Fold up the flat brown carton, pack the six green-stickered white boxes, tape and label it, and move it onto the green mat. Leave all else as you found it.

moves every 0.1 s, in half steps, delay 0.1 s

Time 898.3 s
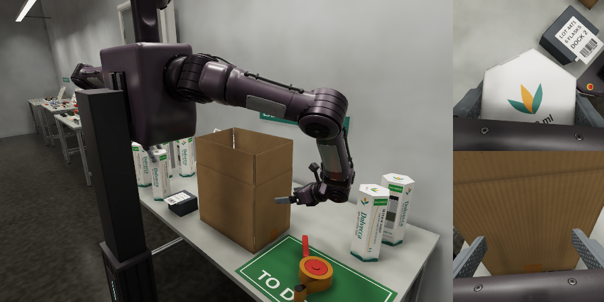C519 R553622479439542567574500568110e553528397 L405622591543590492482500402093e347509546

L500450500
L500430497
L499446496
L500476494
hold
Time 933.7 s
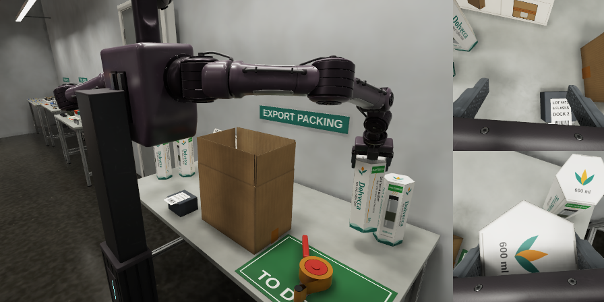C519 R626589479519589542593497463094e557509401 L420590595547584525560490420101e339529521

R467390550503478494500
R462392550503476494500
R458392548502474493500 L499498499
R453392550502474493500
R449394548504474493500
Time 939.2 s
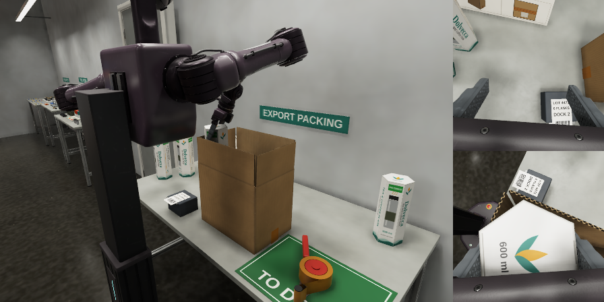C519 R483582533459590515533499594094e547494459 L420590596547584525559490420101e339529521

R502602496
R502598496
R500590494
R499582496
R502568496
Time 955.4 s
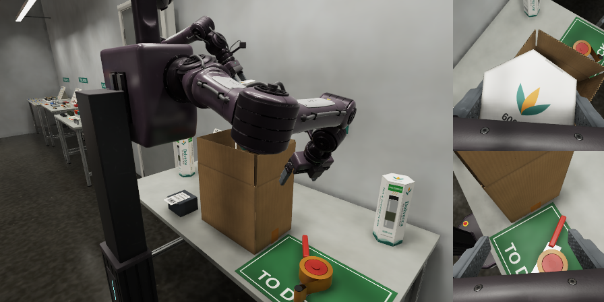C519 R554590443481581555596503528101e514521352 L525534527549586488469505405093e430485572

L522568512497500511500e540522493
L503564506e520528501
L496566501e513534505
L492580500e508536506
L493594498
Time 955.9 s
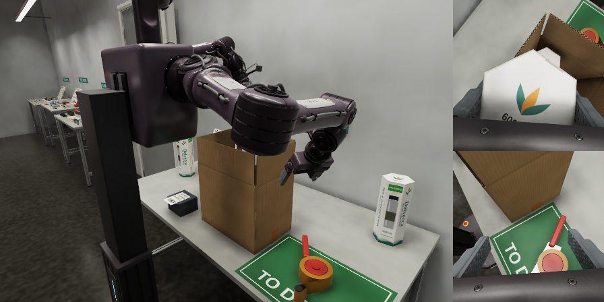C519 R553590443482581555596502528101e514521352 L530555529543589487469501405093e435494573

L494602497
L494604497
L492604497
L492602497
L493600498
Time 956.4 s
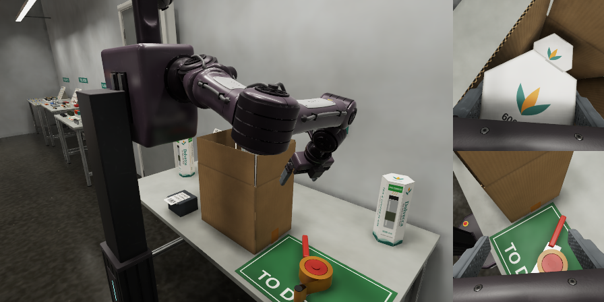C519 R554590443481581555596503528101e514521352 L530585528543589487469501405093e437508574

L494598500
L494590500
L496580501e516536488
L497570500e514530489
L496556498e514526489
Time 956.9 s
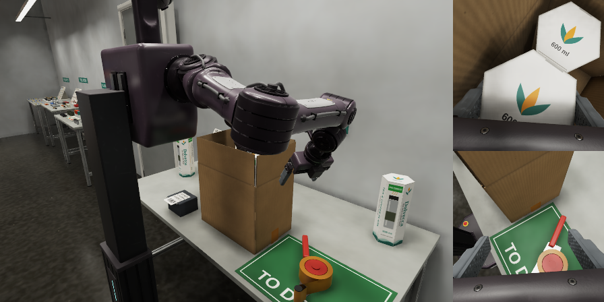C519 R554590443482581555596503528101e514521352 L530611528542590486469500405093e439520572

L494536500e513520490
L497518500500500500514
L496506501500500500508
hold
hold
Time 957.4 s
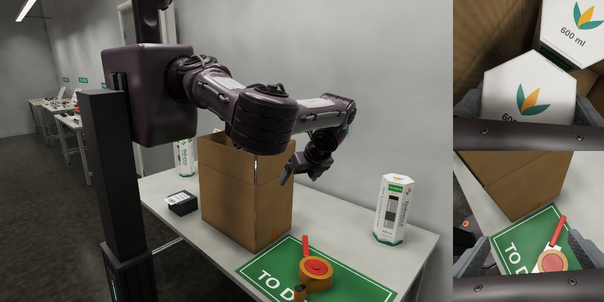C519 R554590443481581555596503528101e514521352 L529619528542590486468500405104e440523571

L497494503
L496478501
L497454500
L496430498
L493412496
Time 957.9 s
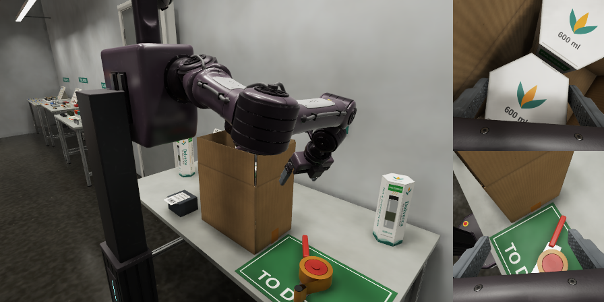C519 R554590443481581555596503528101e514521352 L529612528542590486469500405101e439519572

L492400494
L490394493
L487392493
L489390494
L493390496e497442497
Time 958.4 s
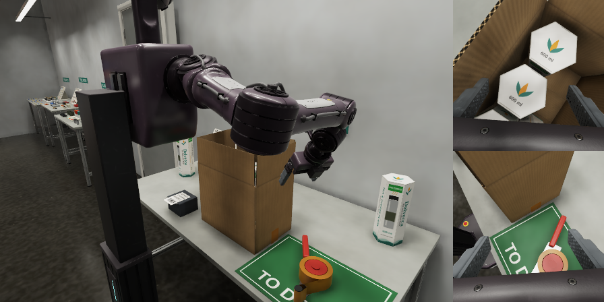C519 R554590443481581555596503528101e514521352 L527584526542590487469501405101e435505574

L496402498
L497442500
hold
hold
hold
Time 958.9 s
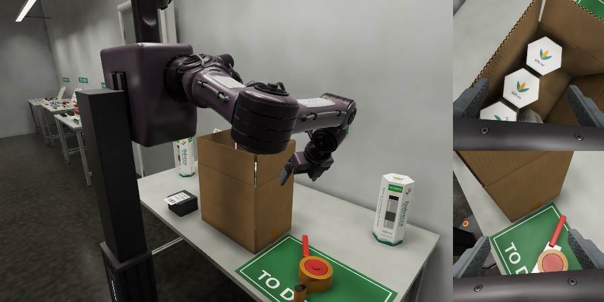C519 R554590443482581555596503528101e514521352 L527567526542590487469500405101e435498574

hold
L496498498
L494498500
L493500504
hold
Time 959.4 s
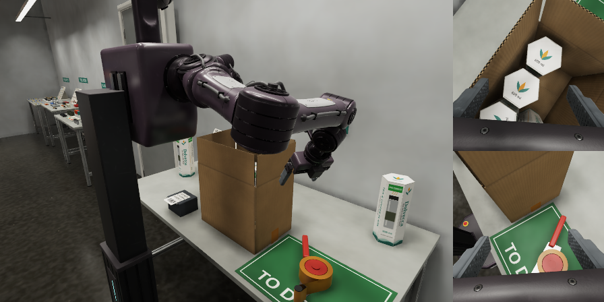C519 R554590443482581555596503528101e514521352 L527567526542590486469500405101e434498574

hold
hold
hold
R498482466501512501500
R502466432504524502500e426500474
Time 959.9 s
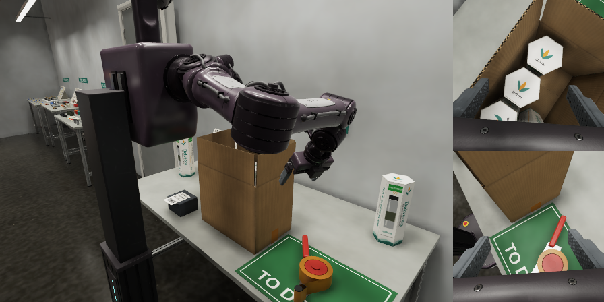C519 R554589440483581556597503525101e511522351 L527568527542590486469500405101e434498574

R500462418503518500500e430472475
R495462416e458448482
R494460421497488500500e486430488
R495464431496476498500e506426500
R498478460497482500500e513452502
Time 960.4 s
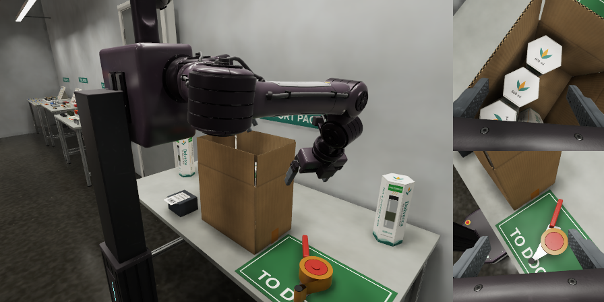C519 R554578418483581556597502525101e499508346 L527567526542590486469500405101e434499574

hold
R496498498500498500500
hold
hold
hold
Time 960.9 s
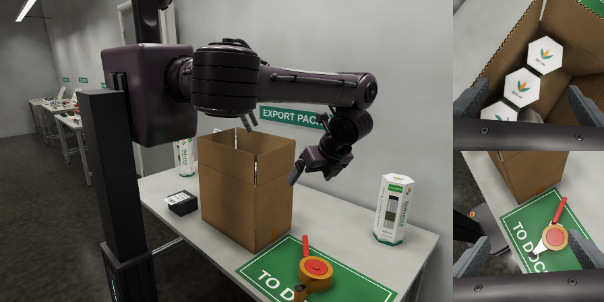C519 R554578416481581555596503528101e499506346 L527567527542590486469500405101e434499574

hold
R498498504
R496500507
hold
R494498500
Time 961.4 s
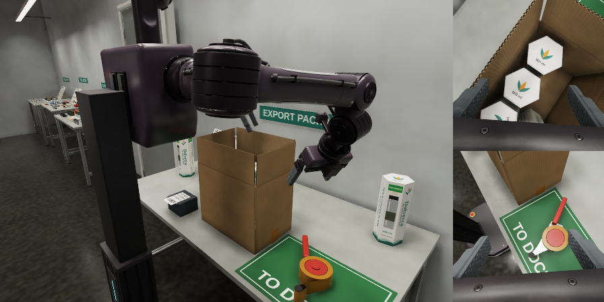C519 R554578417481581555596503528101e500506346 L527568527542590486469500405101e434499574

hold
hold
B500501500
B502509499
B506522499
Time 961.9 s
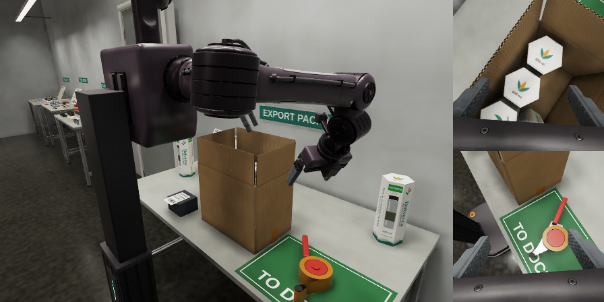C519 R554578417481581556596503528101e499506348 L527567527542590487469501405101e433499575

B509536498
B511547498
B513554498
B514557498
B514555497
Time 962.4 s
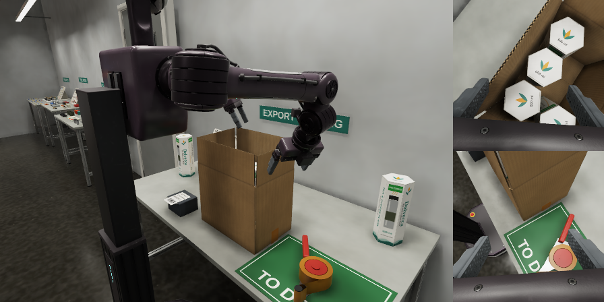C519 R540577442482581555596502527101e486506370 L514568552542590486468500405101e421499599

B512548497
B509538498
B506526499
B503512499
hold
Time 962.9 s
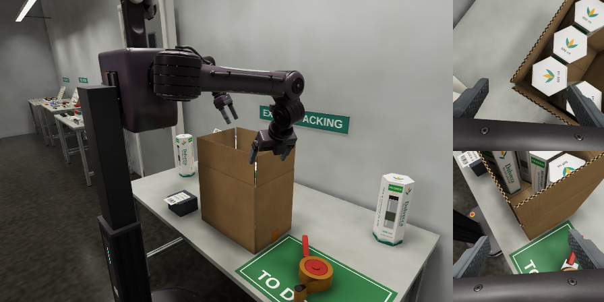C519 R531577457483581555596503527101e476506387 L505568568542590485467500406101e414498615

hold
hold
hold
hold
hold
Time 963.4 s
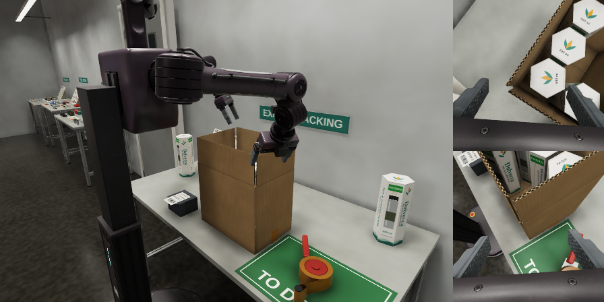C519 R532578456482581556596503527101e476506386 L507567566542590486467500406101e414499615

hold
hold
hold
L469502537501498501509
L437508579500496503500
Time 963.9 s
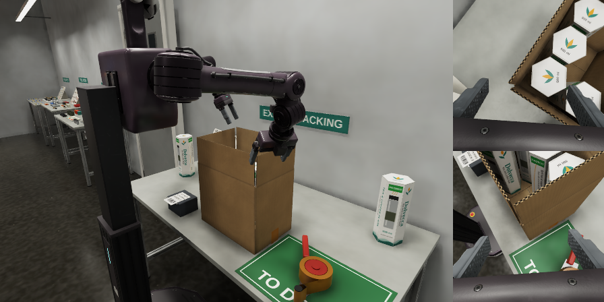C519 R532578455482581556596503527101e476506387 L504568569541590487468501405101e411499616

L421512597500494503500
L421514597501494504500
L427514591501496504500
L431514587501496507500
L434516587501494507500e429500498
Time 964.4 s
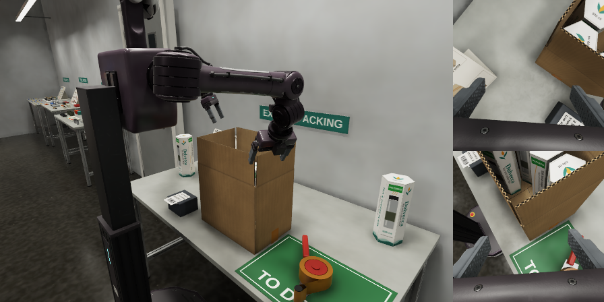C519 R531578456482581556596503527101e476506387 L484572595538592489472500404110e386502620

L434514590503494506500
L429514591503494506500
L427516591500492506500
L428518593501492507500
L429518591501494507500
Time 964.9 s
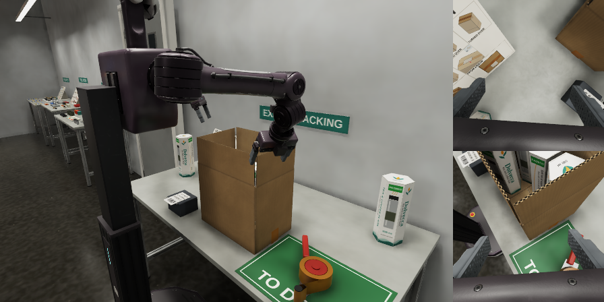C519 R531578456482581556596503527101e476506387 L465576620534594492478499402110e369504618

L431520590501492507500
L431520590503492509500
L434520590503492509500
L434522590501490510500e494496500
R497498500 L431524590502490511500
